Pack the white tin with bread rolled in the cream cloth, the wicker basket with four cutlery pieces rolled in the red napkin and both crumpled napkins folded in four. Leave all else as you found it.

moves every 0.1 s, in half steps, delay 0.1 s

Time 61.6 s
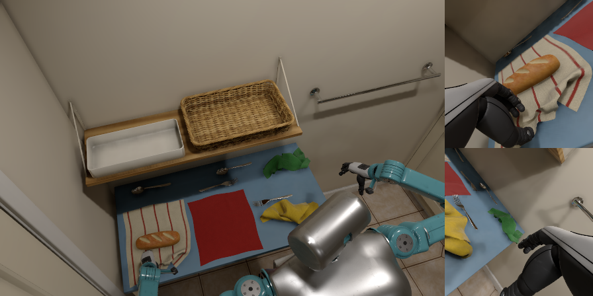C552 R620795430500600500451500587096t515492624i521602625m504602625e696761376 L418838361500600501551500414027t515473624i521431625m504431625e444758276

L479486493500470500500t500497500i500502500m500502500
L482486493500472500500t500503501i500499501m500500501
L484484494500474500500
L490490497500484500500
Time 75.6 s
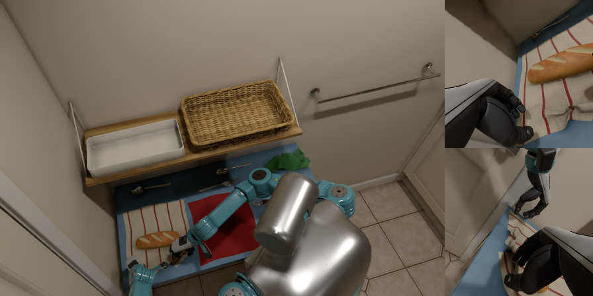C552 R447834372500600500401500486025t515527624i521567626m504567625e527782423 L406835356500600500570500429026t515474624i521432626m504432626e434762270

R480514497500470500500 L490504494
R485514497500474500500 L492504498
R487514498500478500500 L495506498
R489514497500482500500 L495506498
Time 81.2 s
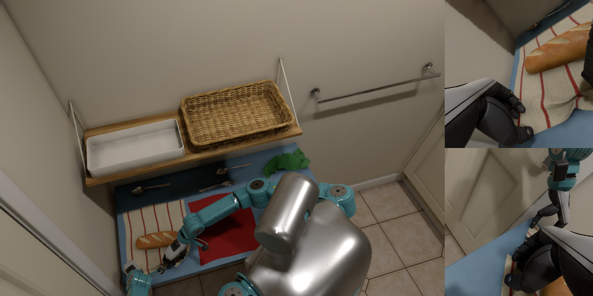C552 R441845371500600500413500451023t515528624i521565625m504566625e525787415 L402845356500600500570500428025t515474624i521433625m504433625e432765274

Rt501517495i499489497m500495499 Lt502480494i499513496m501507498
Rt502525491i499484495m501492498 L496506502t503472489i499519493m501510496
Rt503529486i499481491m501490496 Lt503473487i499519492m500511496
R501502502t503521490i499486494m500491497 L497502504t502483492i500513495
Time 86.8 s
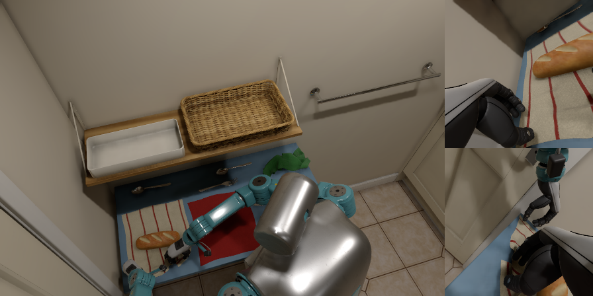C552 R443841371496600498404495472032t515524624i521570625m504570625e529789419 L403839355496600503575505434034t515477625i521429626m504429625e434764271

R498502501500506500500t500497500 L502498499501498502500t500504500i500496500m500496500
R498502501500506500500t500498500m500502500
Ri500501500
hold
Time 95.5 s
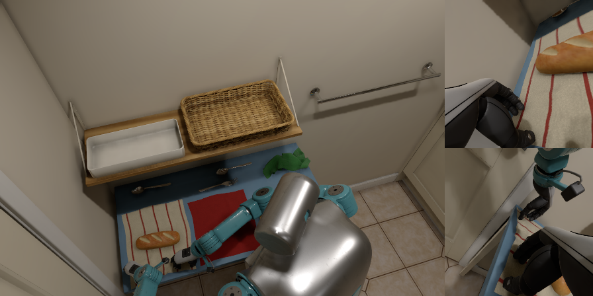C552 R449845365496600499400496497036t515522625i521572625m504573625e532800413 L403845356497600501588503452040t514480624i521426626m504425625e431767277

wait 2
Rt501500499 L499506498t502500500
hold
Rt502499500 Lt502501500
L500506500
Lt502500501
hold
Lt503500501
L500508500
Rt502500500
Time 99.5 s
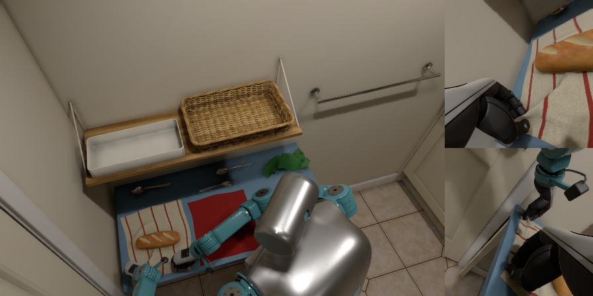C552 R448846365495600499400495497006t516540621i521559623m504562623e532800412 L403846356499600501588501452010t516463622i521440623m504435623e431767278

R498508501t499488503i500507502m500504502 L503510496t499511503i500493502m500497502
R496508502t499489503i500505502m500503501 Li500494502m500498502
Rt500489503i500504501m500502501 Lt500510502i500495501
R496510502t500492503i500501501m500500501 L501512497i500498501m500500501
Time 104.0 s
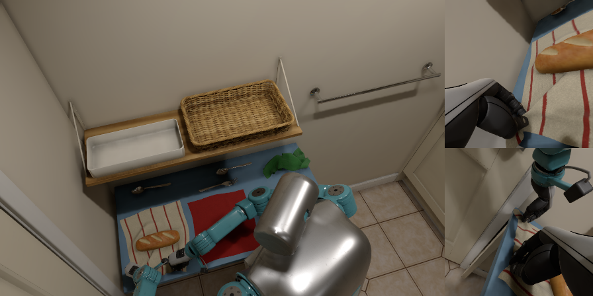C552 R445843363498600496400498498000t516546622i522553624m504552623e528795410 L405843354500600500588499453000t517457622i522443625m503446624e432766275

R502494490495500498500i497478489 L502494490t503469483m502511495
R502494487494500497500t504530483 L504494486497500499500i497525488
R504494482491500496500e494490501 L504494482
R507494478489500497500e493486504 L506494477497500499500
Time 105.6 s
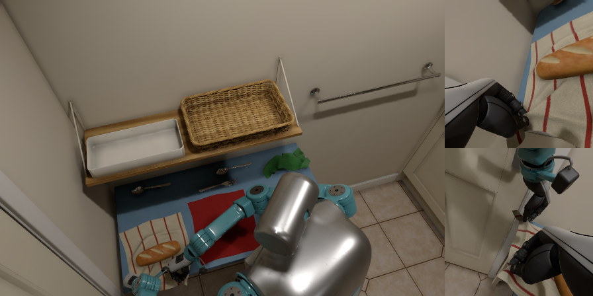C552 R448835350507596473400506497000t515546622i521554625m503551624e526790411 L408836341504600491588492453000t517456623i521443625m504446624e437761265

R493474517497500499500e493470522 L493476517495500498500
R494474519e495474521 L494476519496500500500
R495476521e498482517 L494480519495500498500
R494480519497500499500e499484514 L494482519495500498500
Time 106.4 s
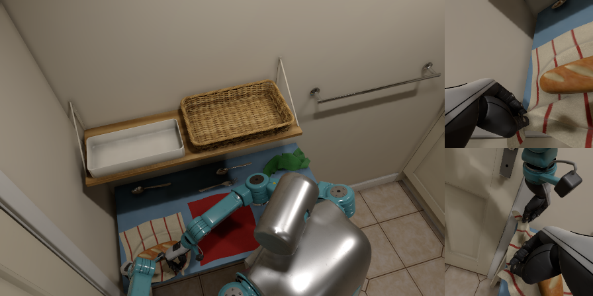C552 R446827358507595470400507497000t515546622i521554625m504551624e525781418 L406828349506598483588487454000t517456622i521443625m504446624e432762273

R494492519497500499500 L494492519495500498500
R496492518 L496492518495500498500
R496492518497500499500e502484512 L495494516494500497500
R496492518e500478513 L494496519494500497500
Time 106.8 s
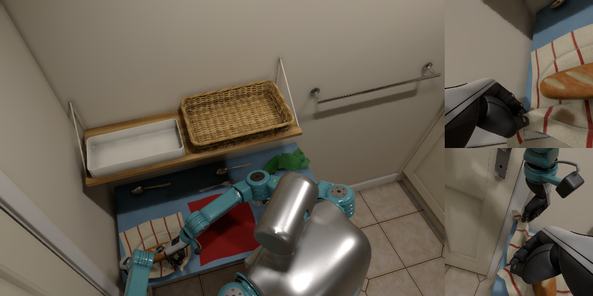C552 R445825362508595468400507497000t515546622i521554625m506551624e525780420 L405827352508598479588483455000t517456622i521443625m504446624e430762279

R494494519e499482512 L495496516495500498500
R497496511e499490507 L499498512
hold
L500498500
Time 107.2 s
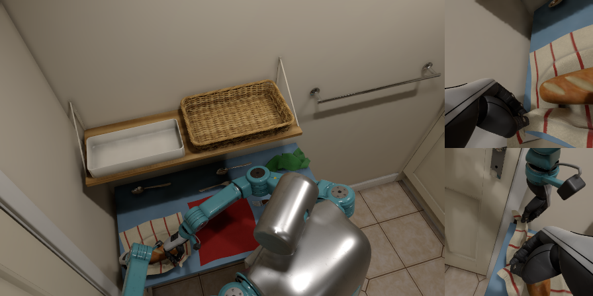C552 R444824364508594468400507497000t515546622i521554625m506551624e525777422 L404826355509597477587481455000t517456622i521443625m504446624e429763282

hold
hold
hold
R497496511496500500500 L496498509495500498500
R493490522494500501500 L493498517492500498500
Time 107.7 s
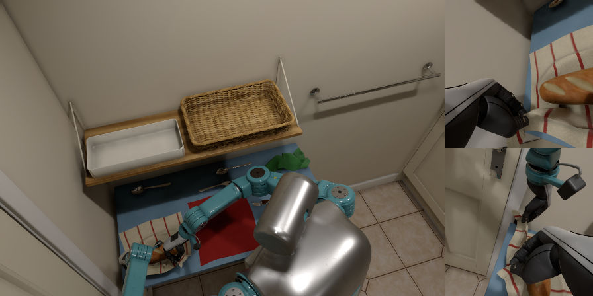C552 R444824364508594468400507497000t515546622i521554625m506551624e525777422 L404826354509597477587481455000t517456622i521443625m504446624e428763283

R491490530492500502500 L492496523491502496500
R492490527489500501500e509494516 L492496523489502497500
R490492528489500501500e508486519 L493496524489500497500
R488494533490500503500e509492518 L492498527488500495500
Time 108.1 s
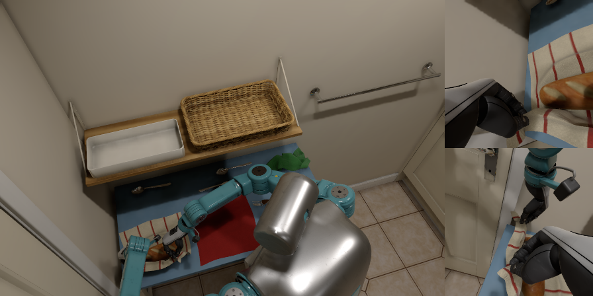C552 R442821369507592462400506496000t515546622i521554625m506552624e527776426 L403825359511595469586476456000t517456622i521443625m504446624e426763291

R489496538488500504500e511506517 L490500528486500496500
R489498538487500505500e513506516 L491500530484500495500
R488504541488500507500e513506516 L491504530481500494500
R487510543486498508500e513512511 L490506532481502494500
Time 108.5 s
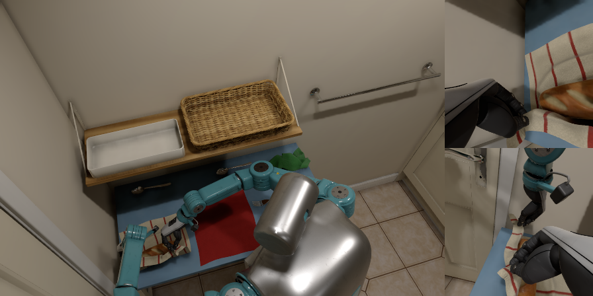C552 R440821377504589454400503496000t515546622i521554625m506552624e529777429 L401825364515590460585468459000t517456622i521443625m504446624e424763304

R485518544484498509500e511520508 L490512532481502494500
R485522544484498509500e510524502 L490514532480500493500
R488526541484498509500e507524496 L491516530480500493500
R490528537484498509500e505522493 L490516528481500494500
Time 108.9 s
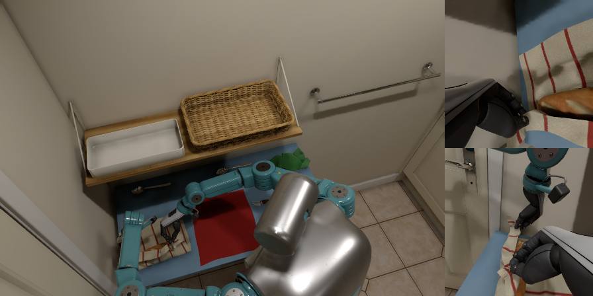C552 R437824386500583445400497494000t515546622i521553625m506552624e531781429 L399827371519583447583458464000t517456622i521443625m504446624e425764319

R491528530487498509500e501520488 L492518523482500496500
R491524525489498508500e497518486 L493516520484500495500
R493522520490498507500e494516480 L493514517486500496500
R493522517491498505500e494516476 L495514516489500497500
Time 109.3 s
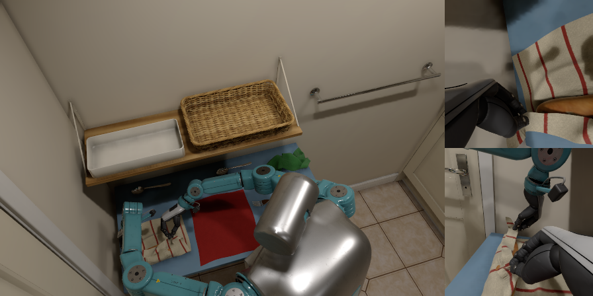C552 R435830392496577437401490494000t515546622i521553625m506552624e531785426 L397830375522574437581450470000t517456622i520443626m504446624e428767331

R496522514491498505500e491512475 L496514514489500497500
R497520511491498505500e489508474 L497514511489500497500
R497518511494498506500e486504469 L498512508492502498500
R499518507494500506500 L498512505494502497500
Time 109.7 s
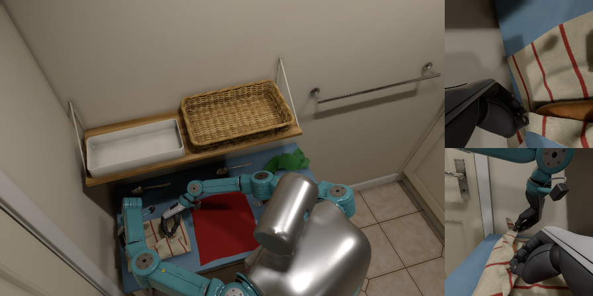C552 R434834394494573432401486493000t515546622i521553625m506552624e528787421 L397833378524568431580446474000t517456622i520443626m504446624e432769340

L497508504
L499502503498500501500
R500500500500498500500 Li499526487
hold
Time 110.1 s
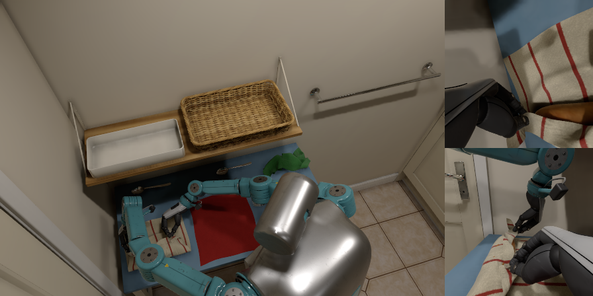C552 R434835395493571430402484493000t515546622i521553625m506552624e527788419 L396834378524567429580445475000t517456622i520443626m504446624e433770342

L500500500
hold
hold
R499502503503502501500 L499502503
R497506504505502504500 L498506505502500499500
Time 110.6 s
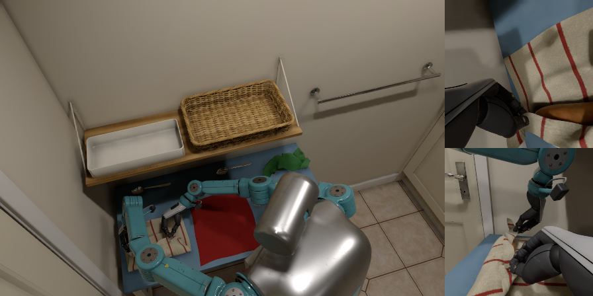C552 R434835395493571430402484493000t515546622i521553625m506552624e527788419 L396834378524567429580445475000t517456622i520443626m504446624e433770342

R498508505506504506500 L498508510
R498508505507504505500e513504520 L497508511503498501500
R499510507510504506500 L498510513
R499510507510504506500 L497510511503500501500
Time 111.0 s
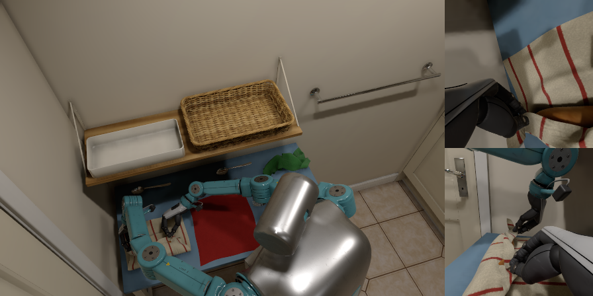C552 R433837396489575434402481494000t515546622i521553625m506552624e530789422 L396836380525568431580445475000t517456622i520443626m504446624e435771345

R498510505508504507500 L497510511
R498510505508504507500 L497508511503500501500
R498510505507504505500 L498508510
R500506504505502504500 L498506508
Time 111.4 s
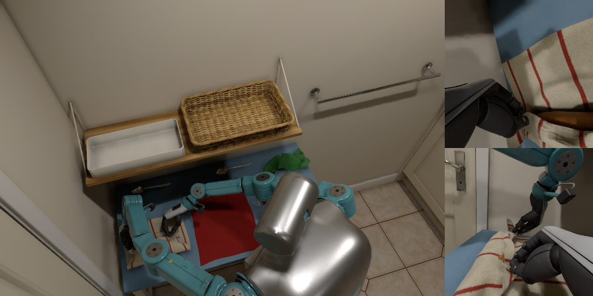C552 R433840398483578440403476496000t515546622i521553625m506552624e532791424 L395838382524569432580446474000t517456622i520443626m504446624e437772348

R499504503
R498502501501500502500
hold
hold
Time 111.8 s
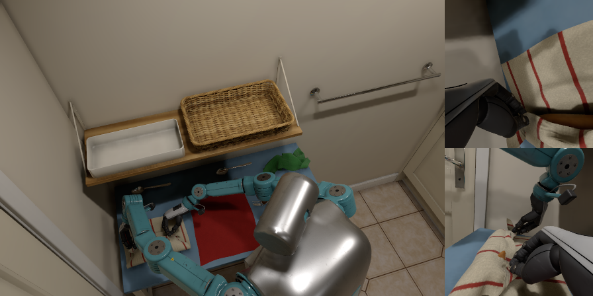C552 R432840398482579441403475496000t515546622i521553625m506552624e532791424 L395838383524569432580446474000t517456622i520443626m504446624e438772349

hold
Rt504527485i498479489m499492495 Lt502472485i499524489m500510495
Rt502514494i499488495m499497498 Lt500485493i500515494m500505497
Rt501496500i500501499m499504500 Lt499502500i500503498m500498500
Rt500489502i500505500m500506501 Lt498508502i500499500m501496501
R501500502t500486502i500507500m500508501 Lt497511502i500496500m500494500
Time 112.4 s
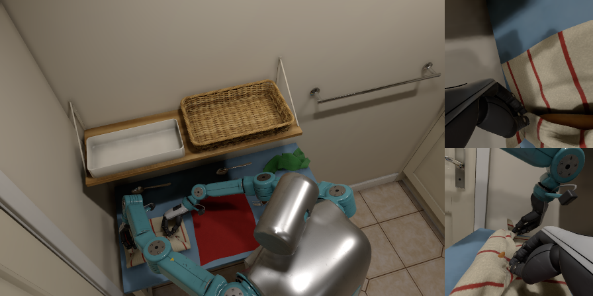C552 R432840398482579441403475496000t515544622i522555625m504555624e532791424 L395838383524569432580446474000t517458623i521443625m504444625e438772349

Rt501488502i499506501 Lt498510501m500495500
R501498502t500493501i500505501m500505501 L501500502501500502500i500495500m500495500
Rt500498500 Lt500503500
R500498500502500499500t500497500i500504500m500504500 L498498501t500503500i500496500m500496500
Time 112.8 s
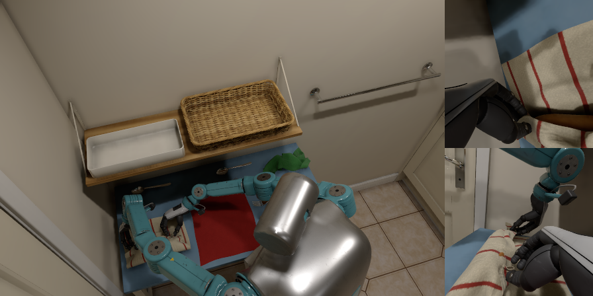C552 R432840399482579441403474496017t515531625i521562626m504562626e533791425 L395838383524569432580447474016t515469624i521438625m504438625e438772349

R500498500
R499496503503502501500t500496500i500504500m500504500 L497496504503500501500t500505500i500495500m500496500
R501494506504504500500t500497500i500503500 L499494507508500502500
R501490511511504499500t500496500i500504500m500504500 L498488513514500504500t500505500i500495500m500496500
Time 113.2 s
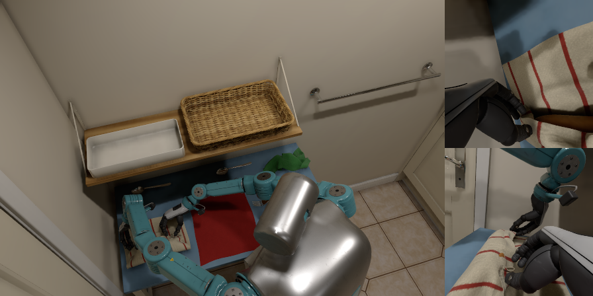C552 R432840399481580442403475497024t515528624i521566625m504566625e533790427 L395838384524571433581447473024t515472624i521434625m504434625e437772348

R500488516517506498500t500496500m500503500 L497484515522500507500i500497500
R501488520520508496500t500496500i500504500m500504500 L496484518525500509500t500504500i500497500m500496500
R501488520521506498500 L496488518528500510500
R502488517521502498500t500498500m500502500 L497492515526498511500i500498500m500498500e479486457
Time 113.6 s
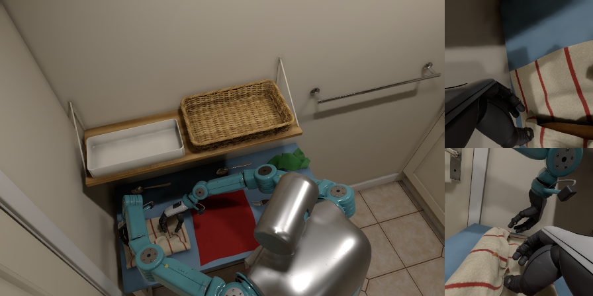C552 R432837403481586454403477498032t515523624i521570625m504571625e534783433 L394835388519581445583457465032t515477624i521429625m504429625e432769339

R501492515521500498500i500501500e498470513 L498494513524494510500m500499500
R502492512520500499500t500499500i500501500m500501500e498478510 L498496510522490511500t501501500i500499500m500499500
R502496512520498499500t500499500e499482507 L498500508520484512500
R504494512518496499500e498480505 L498498508520482512500t500501500i500499500m500499500
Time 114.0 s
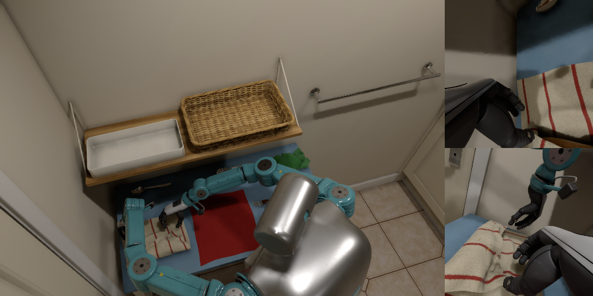C552 R433836406481593467402479495035t515522624i521572625m504572626e534778435 L393834391514591461588470463035t515478624i521428625m504428625e429768332

R505496509518496499500e498484505 L499500507518480513500
R503496510518496499500t500499500e500486504 L498500505517480514500
R502498508516496500500e499490503 L498500505514478513500
R502498508516496500500e499492503 L497498504513478511500
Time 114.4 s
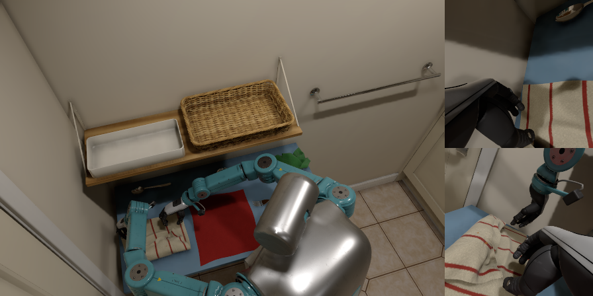C552 R434835409482596479403480490036t515521624i521572625m504572626e534775436 L393834393510596475595483474037t515479624i521427625m504427625e428768328

R504498507515494499500e501496502 L500500504513480511500
R502498504512496501500 L499500503512484510500
R501500502
L500500500
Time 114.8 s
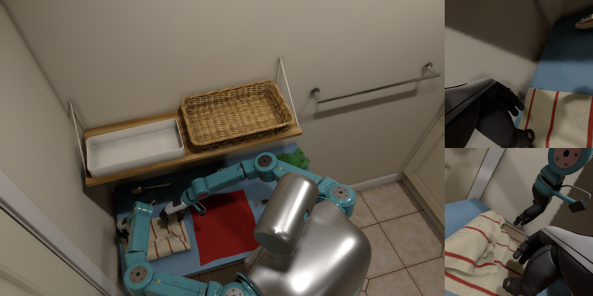C552 R434835410482598488403481485036t515521624i521572625m504572626e534774436 L392834394506599484599492486037t515479624i521427625m504427625e427769327

R500500500
hold
R500500500 L499502503
R498502508504504495500 L497504511504496500500
R495506516507510492500e492500489 L493508522510492502500
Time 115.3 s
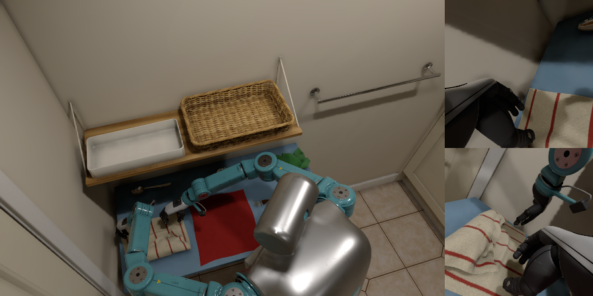C552 R434835411483598488403481485036t515521624i521572625m504572626e533773436 L392835395506599485599492486037t515479624i521427625m504427625e428769328

R491508521509514491500e490508485 L490512528513490502500
R492510523509514491500e491512482 L491512530514490504500
R493512524509514491500e490512481 L491514530514490504500
R494512523509514491500e489512479 L490514528513490502500
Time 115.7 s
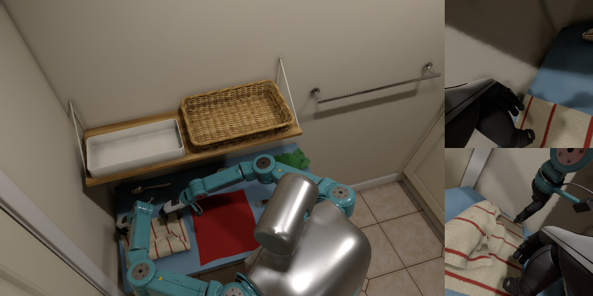C552 R433837415489599495401488493036t515521624i521572625m504572626e531775432 L390837401505600494600495493037t515479624i521427625m504427625e429772332

R493514517507514492500e489512479 L492518523508490502500
R496516514505512493500e490512481 L493516517505492502500
R497516511503510494500 L498516513504494503500
R498514510502508495500 L498514508502494504500
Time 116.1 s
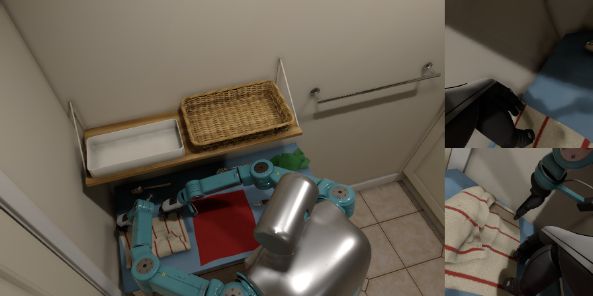C552 R432840419495600500400495502036t515521624i521572625m504572626e529778428 L389840406504600500600496499037t515479624i521427625m504427625e432774337

R498514508501506497500 L498516505
R498514505499504498500 L497514504499496503500
R500512504499504498500 L500510504
R499508503 L499508503499498503500
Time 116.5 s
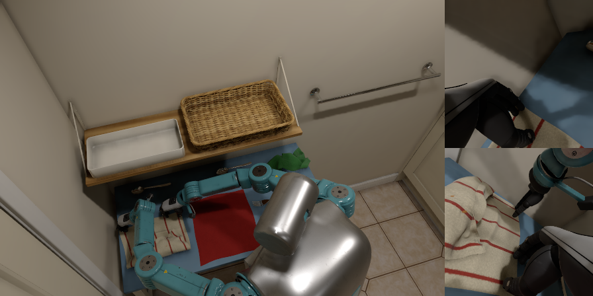C552 R432843421497600500400497507036t515521624i521572625m504572626e528779426 L388843407502600500600498502037t515479624i521427625m504427625e433776339

hold
R499502498
hold
hold
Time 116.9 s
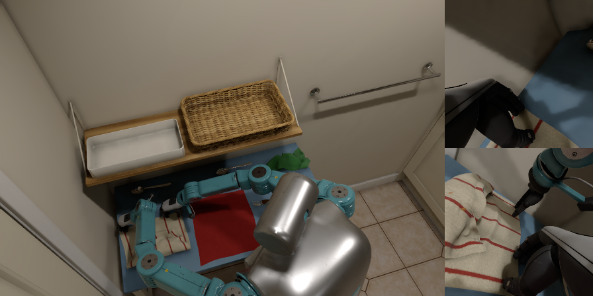C552 R432844421497600500400497507036t515521624i521572625m504572626e527779425 L388844407501600500600499503037t515479624i521427625m504427625e433776340

hold
R500502500 L500502500
R500504500 L500506500
R500506500 L501508502
R500508500 L501508502
R500508500 L502510499
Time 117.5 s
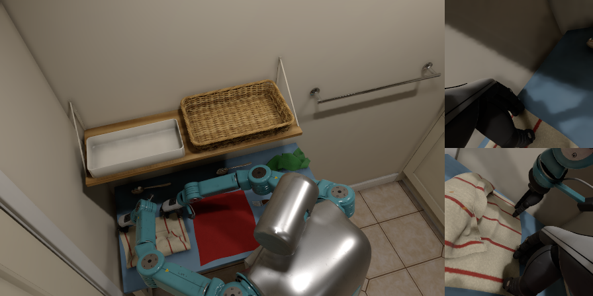C552 R432845421497600500400497507036t515521624i521572625m504572626e527780425 L388845407501600500600499503037t515479624i521427625m504427625e434777340

R501510502t501500500 L502510499
hold
hold
L500512500
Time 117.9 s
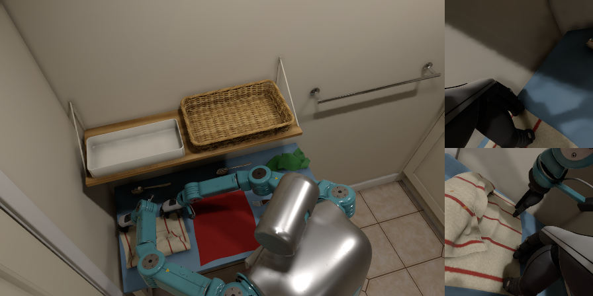C552 R432845421497600500400497507036t515521624i521572625m504572626e527780424 L388845407500600500600500503036t515479624i521428625m504428625e434777340

hold
R498508501 L502510499
Rt501499501 Li500499501m500499501
Li500499501
hold
hold
Rt501499500 Lm500499500
Li500498500
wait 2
Rt502499500
R500510500499500498500 L502510499498500501500
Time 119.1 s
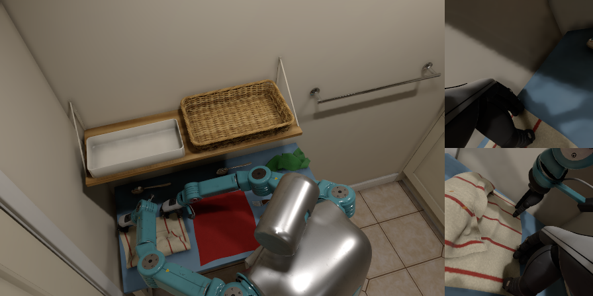C552 R432845421497600500400497507037t515521624i521572625m504572626e527780424 L388845407500600500600500503037t515479624i521427625m504427625e434777340

R498510501500500496500 L502510499499500503500
Lm500499501
R500508500
Ri500501500m500501500 L500510500t501501501
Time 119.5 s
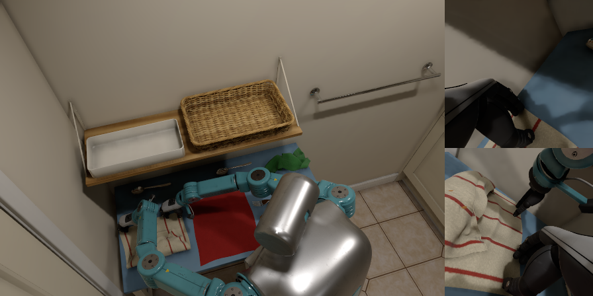C552 R432845421499600500400499507037t515521624i521572625m504572625e526780422 L388845407498600500600502503037t515479624i521426625m504427625e434777340

Lt501502501
hold
R500510500t501499501 Li500501500
Lm500499500
hold
L500512500498500501500
Lt501503501
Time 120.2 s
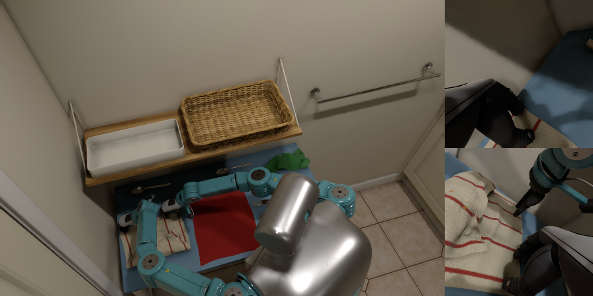C552 R432845421499600500400499507037t515521625i521573625m504573625e526780422 L388845407499600500600501503037t515479624i521427626m504426626e434777340

hold
R499510503499500498500 L500512500499500498500m500501500
R498510501498500496500 L500512500500500496500t501503500
R498510501500502496500t501499500 L500510500
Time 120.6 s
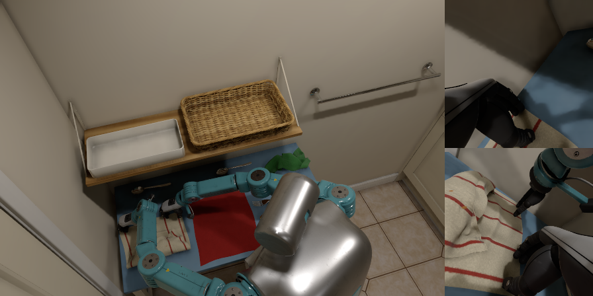C552 R432845421501600500400501507037t515521625i521573625m504573625e525780421 L388845407500600500600500503037t515479625i521427625m504427625e434777340

R500510500
L502510499
Li500499500
hold
R501508502499500498500 L502512499t500501500
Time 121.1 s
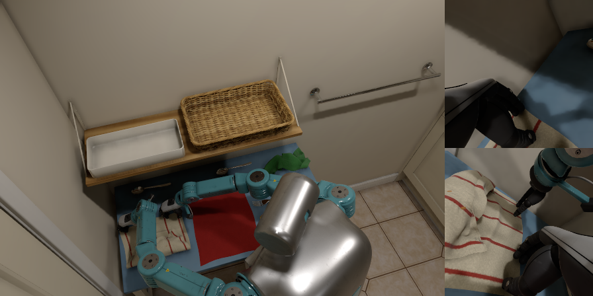C552 R431845421501600500400501508037t515520625i521572625m504572625e525779420 L388845407500600500600500503038t515481624i521427625m504427625e434777340

hold
Rm499501501 Lm500499500
Lt500500501
Rt500501500 Lt500500501
Rt500501499 Lt500499500
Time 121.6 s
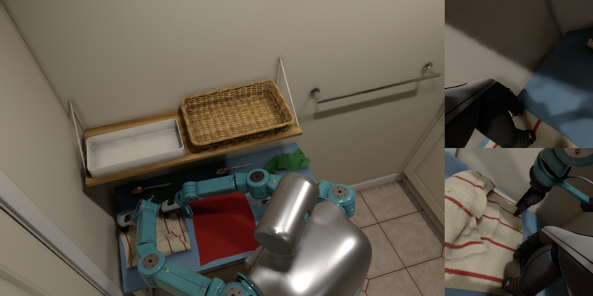C552 R431845421501600500400501508037t516520625i521572625m504572625e525779420 L388845407500600500600500503038t515480625i521427625m504427625e434777340

Lt500500499
R503510501500500500500i500501501m500502501
R503510501499500503500 L500510500
Rt499500501i500502501
